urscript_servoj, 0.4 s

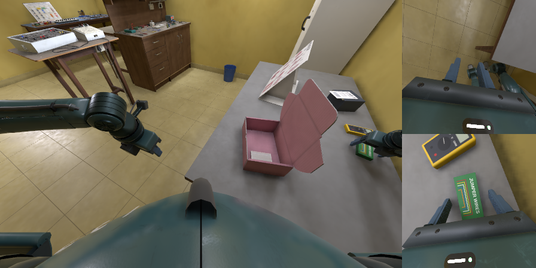R joints 76 77 -104 54 93 -38 21, 453 -728 862, 37 -31 -87, -64 -77 0, 86. L joints 94 56 -99 134 76 -76 57, 369 162 970, 24 -11 -97, -41 -91 0, 39. Torso joints 414. Base. Head 0 48. Camera 108 0 1341, 67 0 -74, 0 -100 0
servoj([1.3192, 1.3432, -1.8132, 0.9463, 1.6233, -0.6585, 0.3726]) # right
rq_move(56) # right
servoj([1.6477, 0.9710, -1.7286, 2.3443, 1.3179, -1.3202, 0.9889]) # left
rq_move(165) # left
set_torso([0.414])
set_base([0.000, 0.000, 0.0000])
set_head([0.0000, 0.8362])

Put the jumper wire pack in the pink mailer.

servoj([1.3009, 1.3283, -1.8122, 0.9263, 1.6399, -0.6439, 0.3623]) # right
rq_move(149) # right
set_base([0.000, 0.000, -0.0001])
